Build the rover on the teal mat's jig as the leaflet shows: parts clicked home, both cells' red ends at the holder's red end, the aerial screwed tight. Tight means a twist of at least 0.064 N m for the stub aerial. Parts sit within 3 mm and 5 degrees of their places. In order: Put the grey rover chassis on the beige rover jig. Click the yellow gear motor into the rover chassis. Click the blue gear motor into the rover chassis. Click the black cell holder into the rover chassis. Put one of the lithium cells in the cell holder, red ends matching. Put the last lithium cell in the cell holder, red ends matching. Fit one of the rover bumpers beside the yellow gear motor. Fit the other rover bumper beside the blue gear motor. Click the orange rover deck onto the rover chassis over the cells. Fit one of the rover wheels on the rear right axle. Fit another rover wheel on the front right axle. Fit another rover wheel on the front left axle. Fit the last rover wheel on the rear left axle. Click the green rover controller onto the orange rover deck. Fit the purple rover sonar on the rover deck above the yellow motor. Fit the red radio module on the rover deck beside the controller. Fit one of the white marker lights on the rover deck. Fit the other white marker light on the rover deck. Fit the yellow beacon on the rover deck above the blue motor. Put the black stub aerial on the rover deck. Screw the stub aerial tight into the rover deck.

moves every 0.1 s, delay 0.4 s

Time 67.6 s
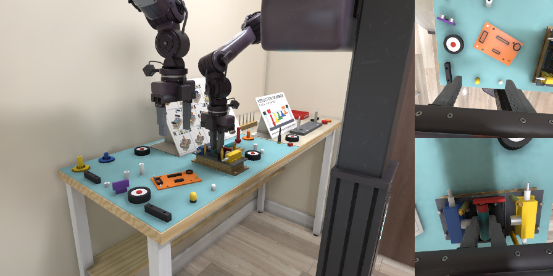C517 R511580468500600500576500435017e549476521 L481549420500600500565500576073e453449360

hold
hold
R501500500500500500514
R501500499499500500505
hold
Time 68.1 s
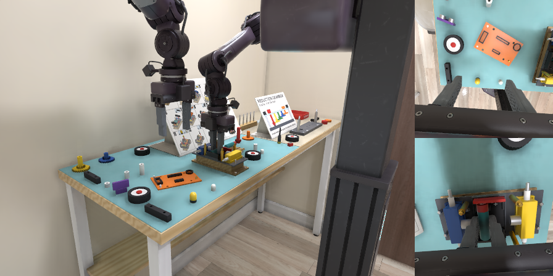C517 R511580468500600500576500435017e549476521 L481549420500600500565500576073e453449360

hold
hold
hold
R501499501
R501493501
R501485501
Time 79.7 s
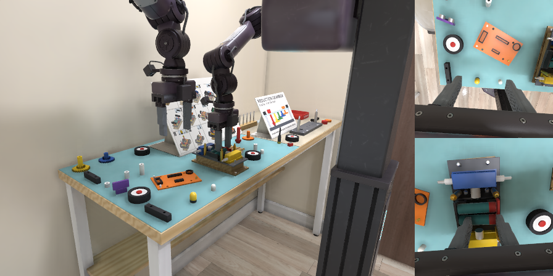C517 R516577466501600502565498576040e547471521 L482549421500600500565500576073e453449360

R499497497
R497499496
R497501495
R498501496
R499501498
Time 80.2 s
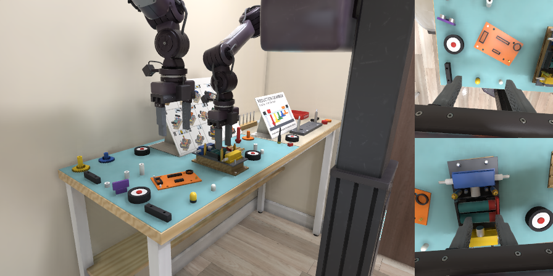C517 R516575466502600502566498575038e547470522 L481549420500600500565500576073e453449360

hold
hold
hold
hold
hold
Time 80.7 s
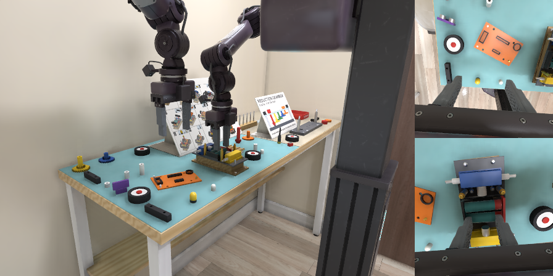C517 R514575464502600502566497575038e545471520 L481549420500600500565500576073e453449360

R502499501
R503499501
hold
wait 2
R501501500
R501503500499501501500
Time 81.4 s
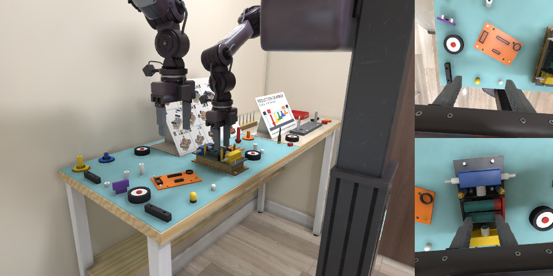C517 R515575464502600502566497575038e545471520 L481549420500600500565500576073e453449360

R501504500498501502500
R501504500
R501504500
R501505500
R501506499
R501506499
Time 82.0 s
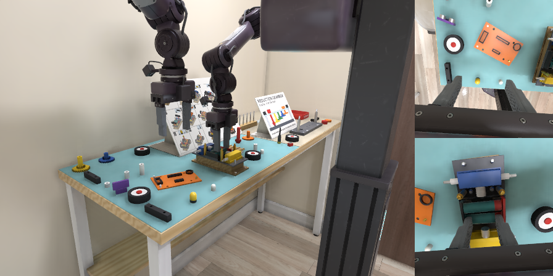C517 R515576464500600500567500574038e546472521 L481549420500600500565500576073e453449360

R501507500
R501500500
hold
hold
hold
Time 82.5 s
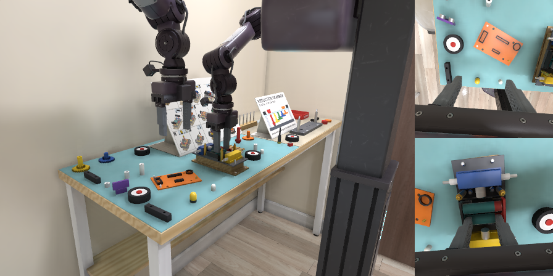C517 R515577464500600500567500574038e547472521 L482549420500600500565500576073e453449360

hold
hold
R502492500 L500504493500494500517
R502484500 L498510484500486500500
R504476503 L496514477500476500500
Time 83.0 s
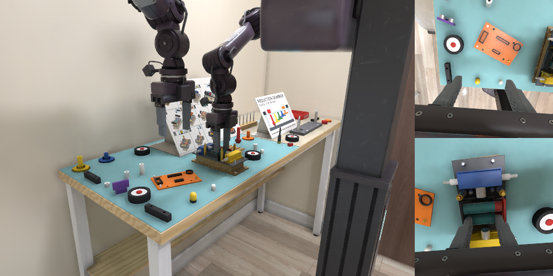C517 R515577464500600500567500574038e547472521 L481549420500600500565500576073e453449360

R509471507 L495517472500467500500e516515466
R518470518 L494518471500461501500
R528473529 L495518472500459501500
R535476537 L495517474500458500500
R539477541 L495518475500458500500
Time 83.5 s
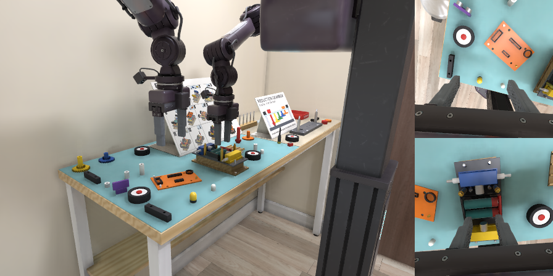C517 R516569465500600500567500574038e547469523 L479554413500600500542500591087e456452352

R540477541e557477526 L495520475500458500500
R538478539e560478521 L495522474500459500500
R535480536e561484514 L496523477500464500500
R532483533e559489507 L497523482500471500500
R528489529e552492502 L498520489500481500500e499504502
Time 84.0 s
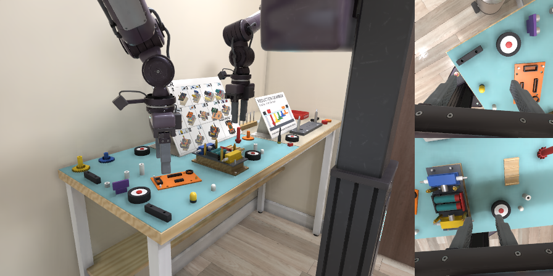C517 R532555483500600500567500574038e567458538 L476564398500600500465500594090e466456335

R523495524 L499516496500489501500e497507504
R516503516 L500508499
R509509509 L501501500500499500500
R504507503
R501502500 L500500500
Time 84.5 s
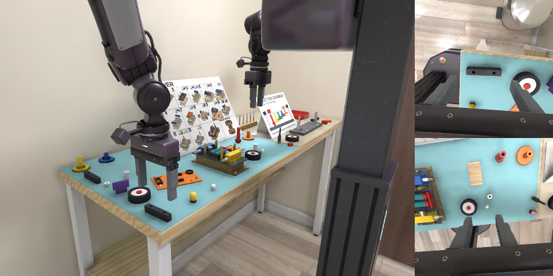C517 R550546501500600500567500574038e601450544 L474577388500600500421500561090e470457331

hold
hold
hold
hold
L502499500
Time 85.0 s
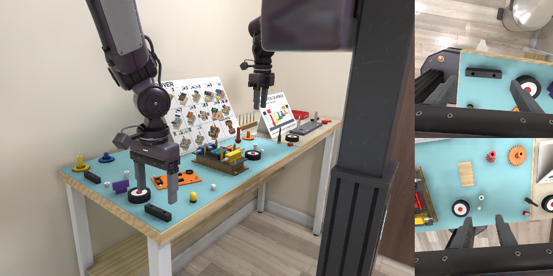C517 R553549505500600500567500574038e608451543 L473578388500600500419500559090e470458331

hold
R501500499 L502499500
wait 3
L501508500500500500495
L500516499
L500518499
L501516500500500500506
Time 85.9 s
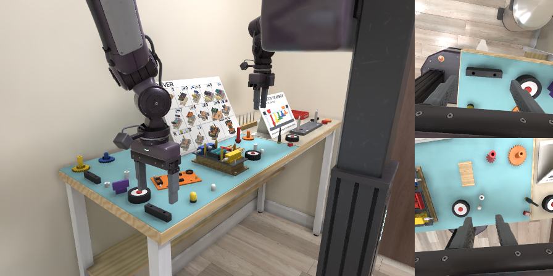C517 R553549504500600500567500574038e608451543 L474578389500600500419500559090e470458332

L501515499
L501514499e496509508
L501510500e498508505
L501506500500500501479
hold
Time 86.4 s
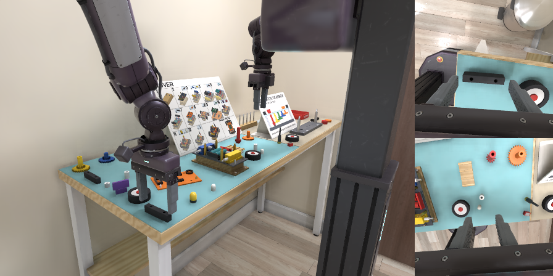C517 R553549504500600500567500574038e608451543 L474585389500600500420500559085e466461336

L501500500
hold
hold
hold
L501498500
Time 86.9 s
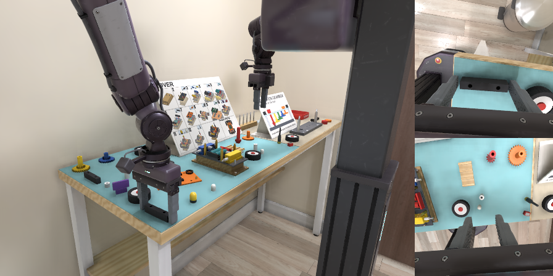C517 R553549504500600500567500574038e608451543 L474590388500600500419500559085e465464338

L501492500
L501484500
L501476500500501500500
L503470501500504500500
L510466510500510500500
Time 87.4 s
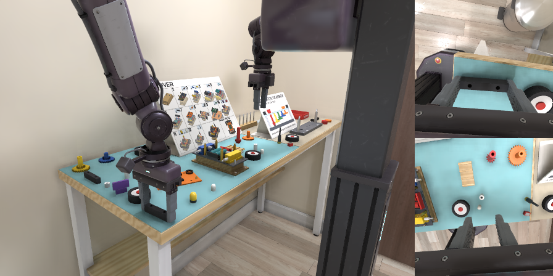C517 R553549504500600500567500574038e608451543 L474589389500600500419500559075e466464337

L519466520500517500500
L528473532499523500500
L535482541499529500500
L538489544499533500500e465519557
L539494545500535500500e467518571
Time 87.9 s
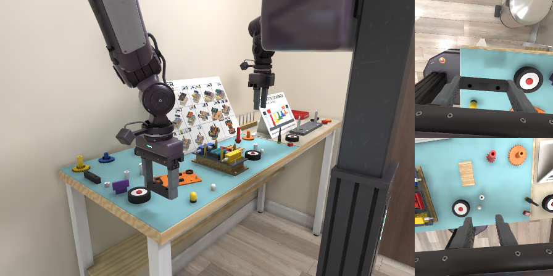C517 R553549504500600500567500574038e608451543 L476575392499600501426499568075e470459332

L539496545500537500500
R501499499 L540496545500538499500
L541497545500537499500
L541496545500536500500e504507588
L540496545501534500500e513495587
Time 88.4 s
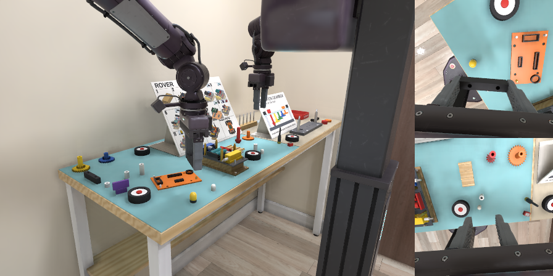C517 R553549505500600500567500574038e608451543 L496567414499600500478500597075e456466356

L539497544501531500500e521488581
L536501540500525500500e525492566
L530506533500519500500e526501547
L520515521501512499500
L509523509501507499500
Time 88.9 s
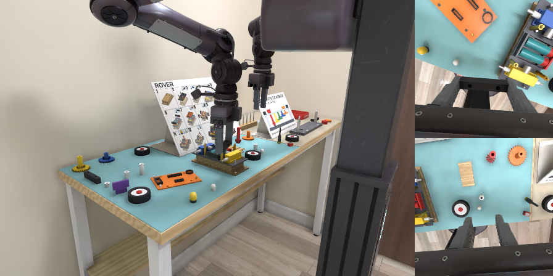C517 R553549505500600500567500574038e608451543 L517566440500600500544500590075e455472403

L502522502
L501517499e503514497
L501509499e502511496
L500502499e500504497
hold
